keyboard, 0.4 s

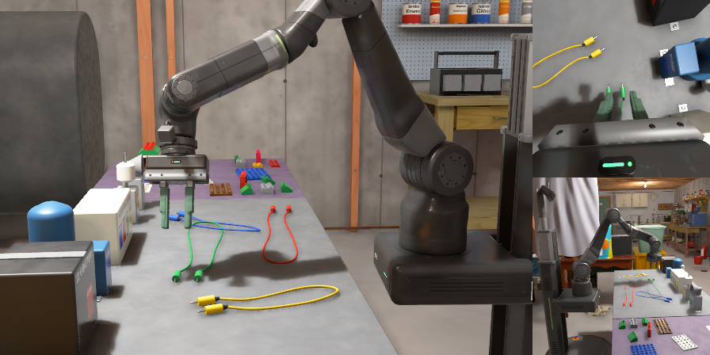R -165 320 1172, -1 93 -37, -100 0 3, 30. Base. Camera 1189, 0 20 98, 100 1 0

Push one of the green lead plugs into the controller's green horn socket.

> a1 f35
